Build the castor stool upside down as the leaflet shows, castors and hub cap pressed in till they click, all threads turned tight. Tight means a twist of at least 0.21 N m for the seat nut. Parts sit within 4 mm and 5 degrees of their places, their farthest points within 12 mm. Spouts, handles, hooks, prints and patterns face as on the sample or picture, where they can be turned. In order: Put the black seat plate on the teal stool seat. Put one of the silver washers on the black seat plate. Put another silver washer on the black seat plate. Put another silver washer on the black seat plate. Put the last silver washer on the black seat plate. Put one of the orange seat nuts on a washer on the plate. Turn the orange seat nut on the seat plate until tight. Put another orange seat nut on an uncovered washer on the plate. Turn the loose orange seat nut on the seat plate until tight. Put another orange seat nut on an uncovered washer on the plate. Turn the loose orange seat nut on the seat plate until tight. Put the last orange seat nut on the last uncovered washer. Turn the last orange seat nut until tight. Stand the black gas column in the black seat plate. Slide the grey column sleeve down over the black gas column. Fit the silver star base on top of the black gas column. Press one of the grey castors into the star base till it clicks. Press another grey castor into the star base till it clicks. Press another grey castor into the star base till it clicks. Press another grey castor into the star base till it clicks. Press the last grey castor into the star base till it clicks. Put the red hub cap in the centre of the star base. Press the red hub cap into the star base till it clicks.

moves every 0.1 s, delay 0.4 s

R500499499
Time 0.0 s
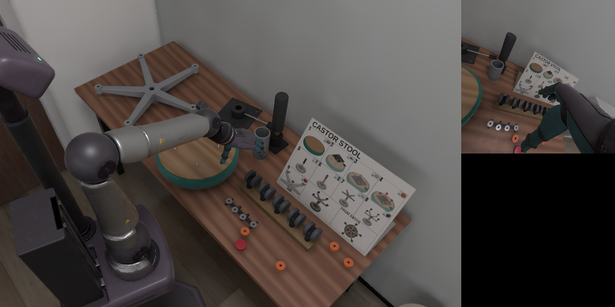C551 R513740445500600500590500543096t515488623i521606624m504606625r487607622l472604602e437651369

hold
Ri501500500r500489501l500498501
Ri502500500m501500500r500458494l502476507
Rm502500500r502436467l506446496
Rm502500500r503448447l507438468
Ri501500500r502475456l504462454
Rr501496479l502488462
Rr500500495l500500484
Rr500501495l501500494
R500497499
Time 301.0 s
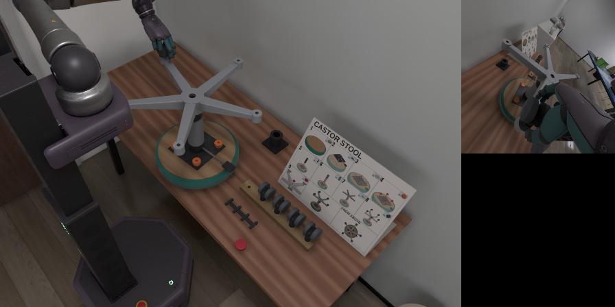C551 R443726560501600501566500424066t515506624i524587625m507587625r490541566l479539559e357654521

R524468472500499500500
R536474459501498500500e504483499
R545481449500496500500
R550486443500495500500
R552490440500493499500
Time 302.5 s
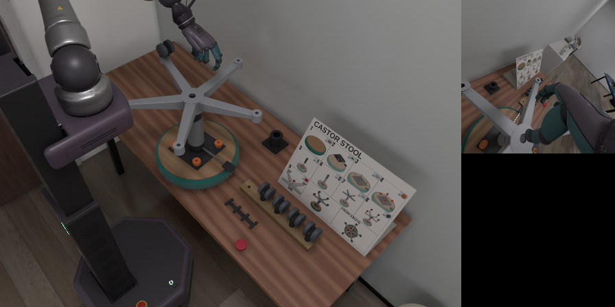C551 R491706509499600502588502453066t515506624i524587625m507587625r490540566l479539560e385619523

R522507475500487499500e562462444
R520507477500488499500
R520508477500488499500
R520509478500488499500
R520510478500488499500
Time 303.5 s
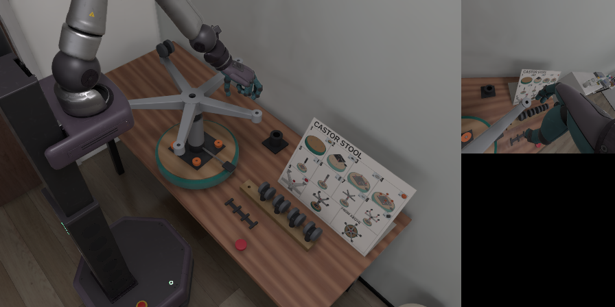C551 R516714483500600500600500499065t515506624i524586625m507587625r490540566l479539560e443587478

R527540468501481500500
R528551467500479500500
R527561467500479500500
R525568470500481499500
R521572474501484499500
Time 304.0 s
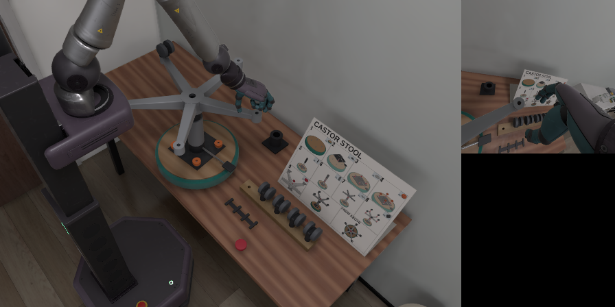C551 R526725473500600500598500521065t515506624i524586625m507587625r490540566l479539560e462594455

R516576479501486499500
R512578483500489499500e524581458
R508579487500492500500e519580471
R505578491500494500500
R502573494500496500500
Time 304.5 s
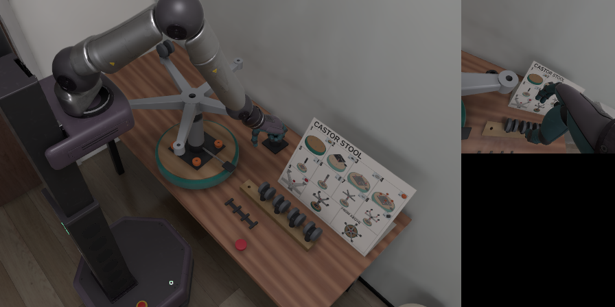C551 R536750462499600500589500545065t515506624i524586625m507587625r490540566l479539560e481622426

R500564496500497499500
R499551498
R499538499
R499527500
R499518500
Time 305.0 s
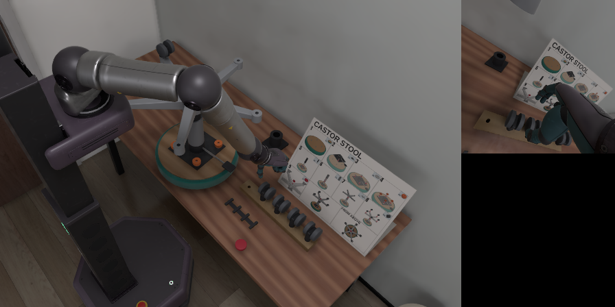C551 R540786458499600500584500555065t515506624i524586625m507587625r490540566l479539560e487655415

R499510500
hold
hold
hold
hold
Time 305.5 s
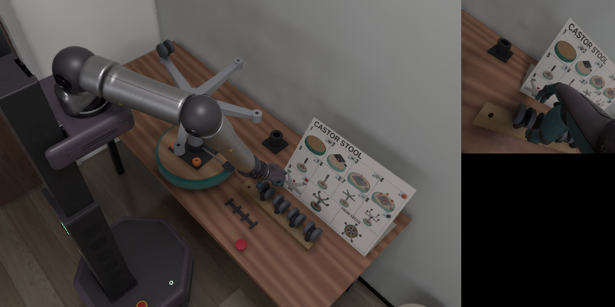C551 R540798457500600500583500555065t515506624i524586625m507587625r490540566l479539560e487668415

hold
hold
R498499501
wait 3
R498506501
R498513501
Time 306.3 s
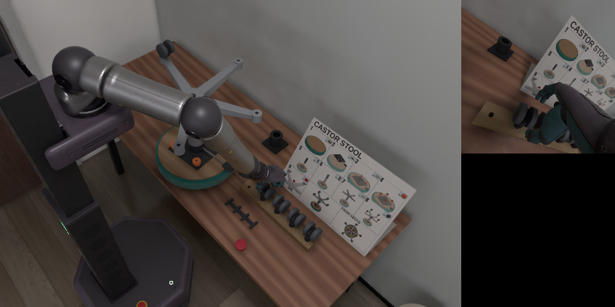C551 R540798457500600500583500555065t515506624i524586625m507587625r490540566l479539560e487668415

R498521501
R499524501
R498522500499499500500
R498518500
R499510500
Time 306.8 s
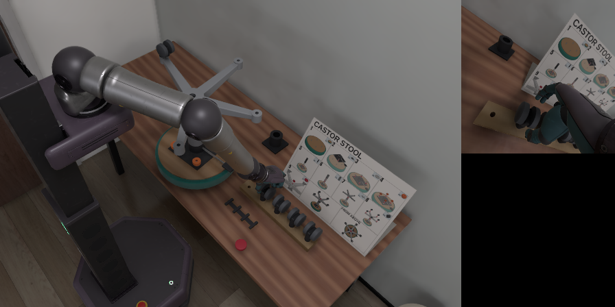C551 R540802458500600500583500555065t515506624i524586625m507587625r490540566l479539560e486672415

R499505500
hold
hold
hold
Rt500506500i500494500m500495500
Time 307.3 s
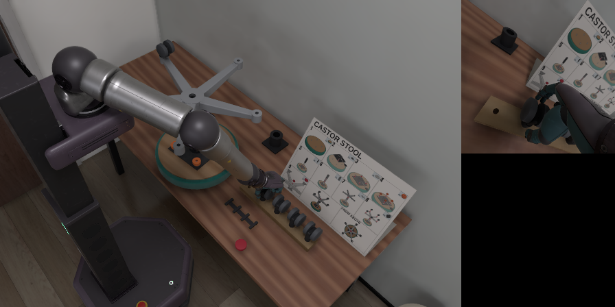C551 R540809458500600499583501556065t515506624i524586625m507587625r490540566l479539560e485680415

hold
Rt500506500i500494500m500495500
Rt500505500i500495500m500495500
Rt500504500i500495500m500495500
Rt500504500i500495500m500495500
Rt500499500i500496500m499500500
Ri500496500
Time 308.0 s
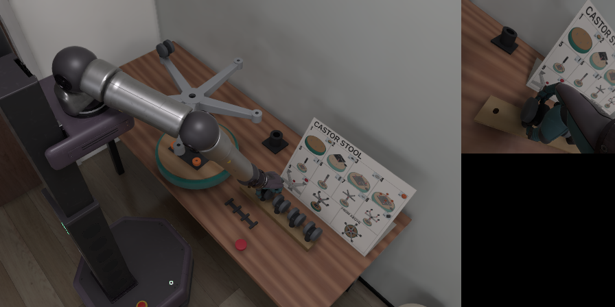C551 R540809458500600499583501556054t515512624i523580625m507582625r490540566l479539560e485680415

Ri500496500
Ri500496500
Ri500496500
Ri500496500
Ri500496500
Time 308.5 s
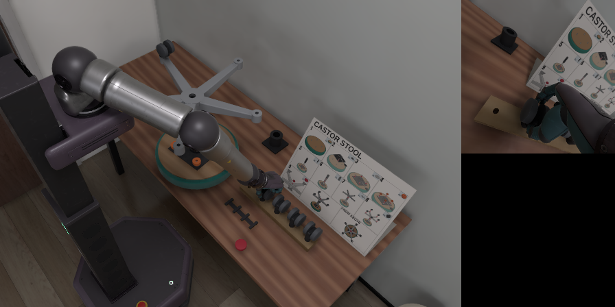C551 R540809458500600499583501556048t515513624i523573625m506579625r490540566l479539560e485680415

Rt500502500i501500500m500499500
Rt501516499i499495499m500492499r500500498l500500499
Rt502529495i499489497m500486497r500500497l500500497
R499498500t503536490i498484495m500482495
R499495500m500481494r500500497l501500497
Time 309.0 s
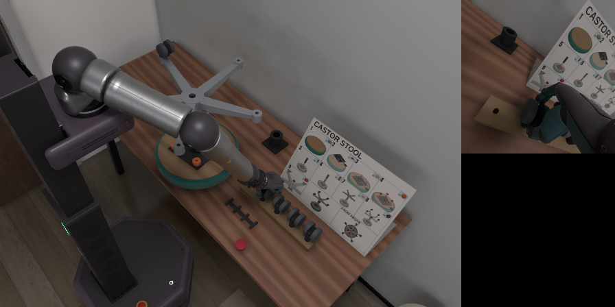C551 R540809458500600499583501556046t515513624i524568625m506580625r490540566l479539560e485680415

R499490500t502535489i498483494m499478493r500500497l501501497
R499483500t501527493i498487496m499482495
R499479500t501524494i499488497m500484496r500500497l500500498
R499478500t501527493m500483495l500500498
R499482500t501531492i499487496m500482495r500500497l500500498
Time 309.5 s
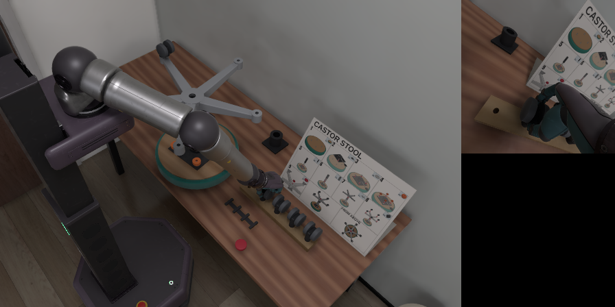C551 R540809458500600499583501556040t516518624i523566625m506579625r490540562l479539556e485679415

R499488500t502534490i498485495m499480494l500501498
Rt502536489i498484495m499479494r499501498
Rl500501499
Ri498485495l500501499
Rr500501499
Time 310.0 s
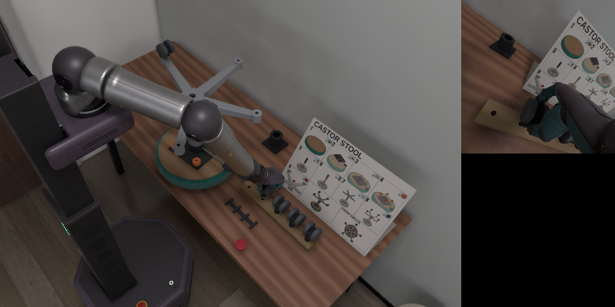C551 R540801458500600499583500556040t515517624i524565625m506578625r491540558l479540552e487670416

hold
R499495500
R499490501r500502499
R499484501
R499481501
R498476500500501500500
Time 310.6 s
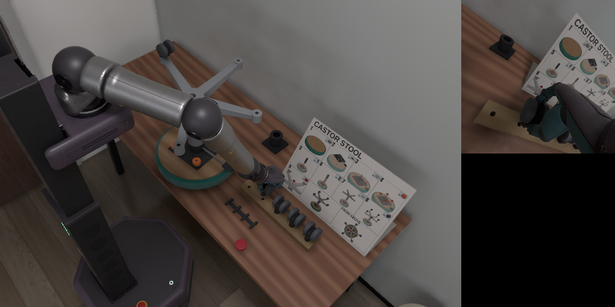C551 R540800458500600499583501556039t515517624i523565625m506578625r490542556l478541551e487670416

R499467500
R500454502500502500500
R501441505500503500500
R502432509500506500500
R503427513500508500500
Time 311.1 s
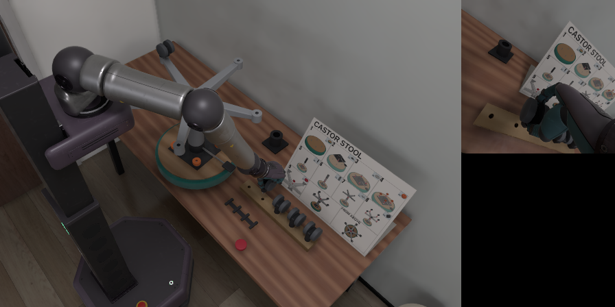C551 R540792458500600499583500555039t515517624i523565625m506578625r490543556l478541551e488661417

R504426518501512501500
R506427523501515501500
R509430530500520501500
R512434538500524501500
R515441544500527501500
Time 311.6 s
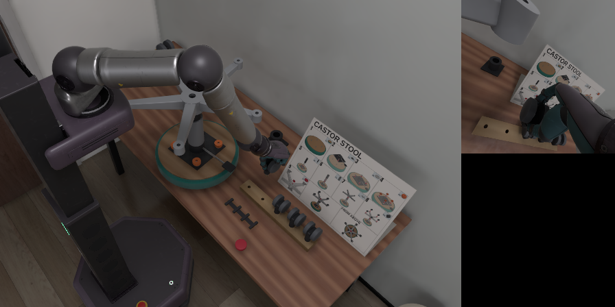C551 R542764462500600500588500547039t515517624i523565625m506578625r490543556l478541551e486633427

R516450548500529501500
R517458550501529500500
R515463552501529500500t501536488
R513466553501529499500e454515603
R508466555500530499500e449525596
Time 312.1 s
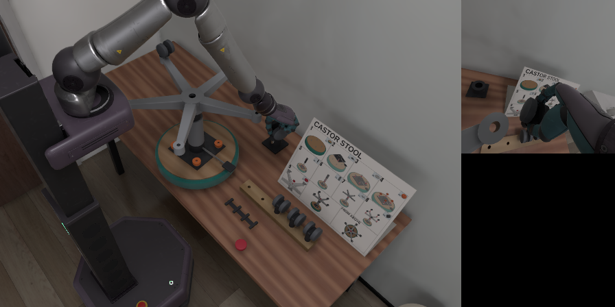C551 R547736480498600501600502510039t515517624i523565625m506578625r490543556l478541551e476610464

R503462560500533499500
R495460564500534500500
R486458565500533500500
R476459562500530500500
R467460558500527499500
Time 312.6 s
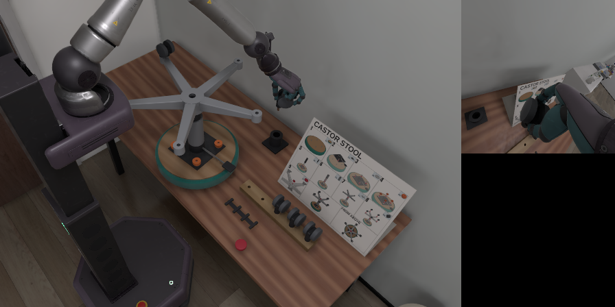C551 R551721503499600504594503465039t515518624i523565625m506578626r490543556l478541551e456615505

R460463554499523500500
R455465551499519500500
R452473548499515500500
R451483546500511500500
R456500541500507500500
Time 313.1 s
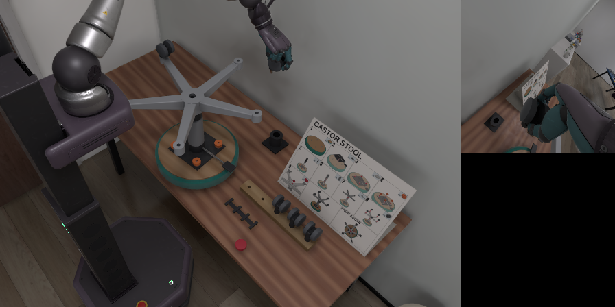C551 R540706527501600505574503432039t515517624i523565625m506578626r490543556l478541551e436623522

R465518533500505501500
R476531522
R487535512500502501500
R494532504
R497525500
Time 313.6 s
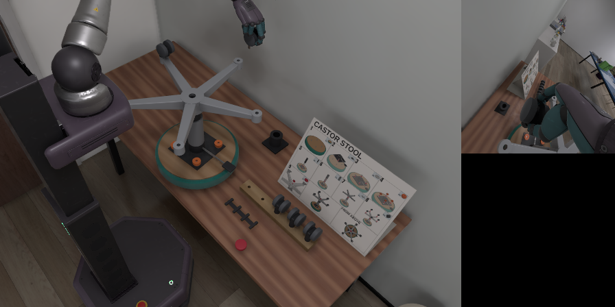C551 R521701546502600505561502421039t515517624i523565625m506578626r490543556l478541551e423625527

R499516498
hold
R500503498
hold
hold
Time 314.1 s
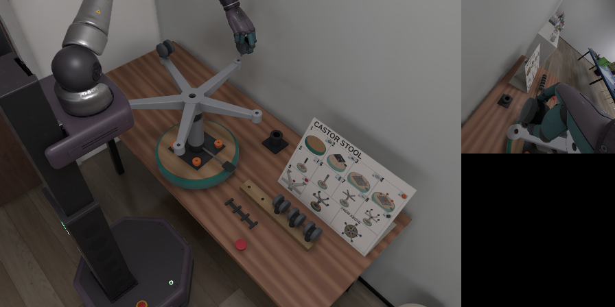C551 R517714549501600504560503420039t515517624i523565625m506578626r490543556l478541551e422632530

hold
hold
hold
R500499497
R501499496
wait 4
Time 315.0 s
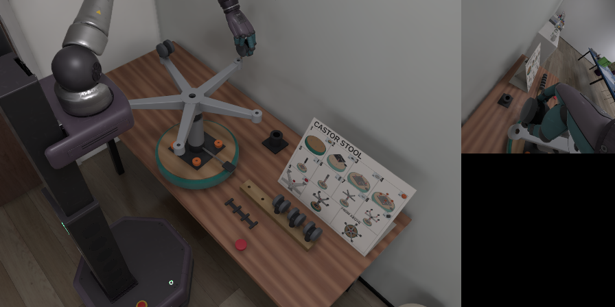C551 R517715549501600505560503420039t515517624i523565625m506578626r490543556l478541551e423632530

R497500503499498499500
R494500507498497498500
R492501510498496498500
R492501509498496499500
R495501505499497499500t502536489i499486496
R497500501
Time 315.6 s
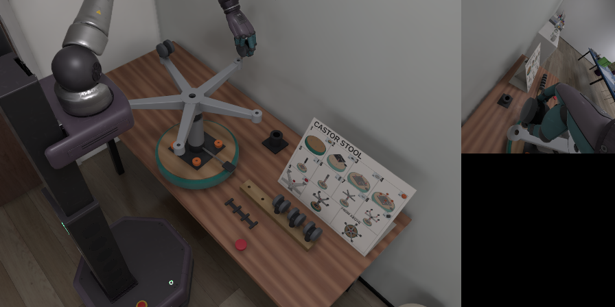C551 R517715549502600504561502421039t515517624i523565625m506578626r490543556l478541551e422633531

hold
hold
hold
R499503499
R499508500500499500500
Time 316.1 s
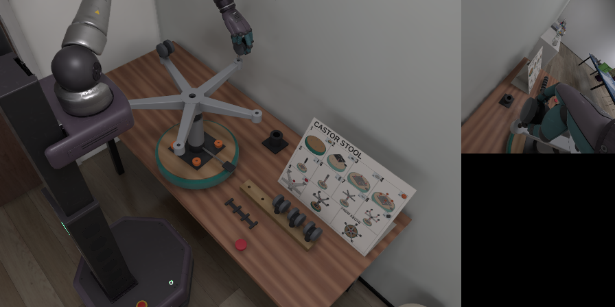C551 R515716553504600502564499423039t515517624i524565625m506578626r490543556l478541551e419634531

R498511500
R499510500
R499509499
R500508498
R500508498
R500507498
